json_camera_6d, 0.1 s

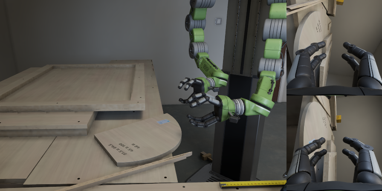R 181 -6 1084, -79 30 -54, -11 -93 -35, 45, tips 18 -30 147, 18 31 146, -18 31 146, -18 -30 146. L 176 56 883, -100 8 -4, -6 -91 -42, 45, tips 18 30 146, 18 -31 147, -18 -31 147, -18 30 147. Camera 1341, -2 -95 -31
{"right": {"position": [0.181, -0.006, 1.084], "rotation": [0.608, 0.216, -0.764, -0.108, -0.931, -0.349], "gripper": 0.045, "thumb": [0.018, -0.030, 0.147], "index": [0.018, 0.031, 0.146], "middle": [-0.018, 0.031, 0.146], "ring": [-0.018, -0.030, 0.146]}, "left": {"position": [0.176, 0.056, 0.883], "rotation": [0.074, 0.416, -0.907, -0.056, -0.906, -0.420], "gripper": 0.045, "thumb": [0.018, 0.030, 0.146], "index": [0.018, -0.031, 0.147], "middle": [-0.018, -0.031, 0.147], "ring": [-0.018, 0.030, 0.147]}}

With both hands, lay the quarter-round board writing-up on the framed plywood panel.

{"right": {"position": [0.188, 0.001, 1.077], "rotation": [0.663, 0.221, -0.716, -0.090, -0.925, -0.369], "gripper": 0.045, "thumb": [0.018, -0.031, 0.147], "index": [0.018, 0.031, 0.147], "middle": [-0.018, 0.031, 0.147], "ring": [-0.018, -0.030, 0.147]}, "left": {"position": [0.179, 0.061, 0.892], "rotation": [-0.021, 0.327, -0.945, -0.101, -0.941, -0.324], "gripper": 0.045, "thumb": [0.018, 0.030, 0.147], "index": [0.018, -0.031, 0.147], "middle": [-0.018, -0.031, 0.147], "ring": [-0.018, 0.029, 0.147]}}
